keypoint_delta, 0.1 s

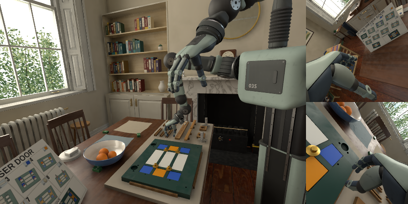R 88 447 963, 1 100 1, -92 0 40, 30, tips 13 17 105, 20 60 105, 5 60 105, -8 35 52. L 84 54 394, 0 100 0, 90 0 44, 81, tips 13 10 103, 18 -89 104, 3 -89 105, -11 -90 102. Base. Camera 539, -1 23 97, 100 6 0

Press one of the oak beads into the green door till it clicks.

R534501538504500499496500503t500500500i500501500m500502500r500499502 L500500499500501499500501499 B500500500
